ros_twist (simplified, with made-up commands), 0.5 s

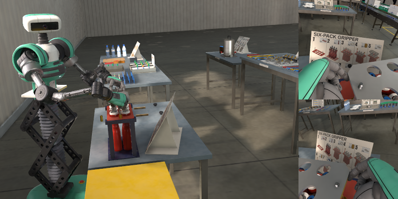R 570 -307 317, -21 66 -72, 95 30 0, 32, tips 15 15 124, 15 79 125, 7 43 74, -10 40 67, -21 39 60. L 490 -43 312, 21 -66 -72, -95 -30 0, 32, tips 15 -14 124, 15 -79 125, 6 -43 74, -10 -40 66, -21 -39 60. Base. Camera 1014 -1834 799, -17 94 -28, 99 16 -5

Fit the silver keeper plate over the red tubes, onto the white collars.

right_twist: {linear: {x: -0.004, y: 0.001, z: -0.001}, angular: {x: 0.00, y: 0.00, z: 0.00}}
right_gripper: {position: 0.031}
right_thumb: {thumb_x: 0.000, thumb_y: 0.000, thumb_z: 0.000}
right_index: {index_x: 0.000, index_y: 0.000, index_z: 0.000}
right_middle: {middle_x: 0.000, middle_y: 0.000, middle_z: 0.000}
right_ring: {ring_x: 0.000, ring_y: 0.000, ring_z: 0.000}
right_little: {little_x: 0.000, little_y: 0.000, little_z: 0.000}
left_twist: {linear: {x: 0.000, y: 0.003, z: 0.000}, angular: {x: 0.00, y: 0.00, z: 0.00}}
left_gripper: {position: 0.032}
left_thumb: {thumb_x: 0.000, thumb_y: 0.000, thumb_z: 0.000}
left_index: {index_x: 0.000, index_y: 0.000, index_z: 0.000}
left_middle: {middle_x: 0.000, middle_y: 0.000, middle_z: 0.000}
left_ring: {ring_x: 0.000, ring_y: 0.000, ring_z: 0.000}
left_little: {little_x: 0.000, little_y: 0.000, little_z: 0.000}
cmd_vel: {linear: {x: 0.000, y: 0.000}, angular: {z: 0.000}}
